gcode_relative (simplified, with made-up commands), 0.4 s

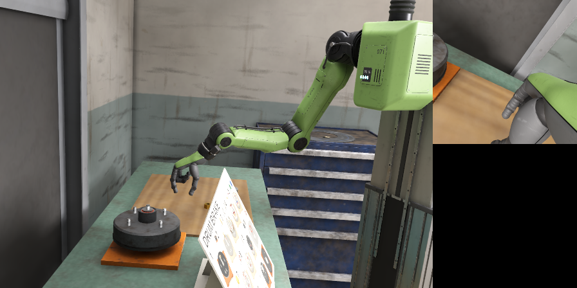R 535 -345 925, 8 5 -100, 79 -61 3, 22, tips 15 20 125, 15 71 125, 6 44 74, -10 41 66. Base. Camera 1046 830 1380, -46 -86 -22, -89 45 6

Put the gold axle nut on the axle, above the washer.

G91 G1 X-94.0 Y-40.6 Z-15.5 A-4.1 B3.0 C-2.2 S16.3
M100 (thumb) -0.6 6.1 0.6
M100 (index) -0.3 0.9 0.6
M100 (middle) 0.1 -0.1 0.9
M100 (ring) 0.0 -0.2 -0.1
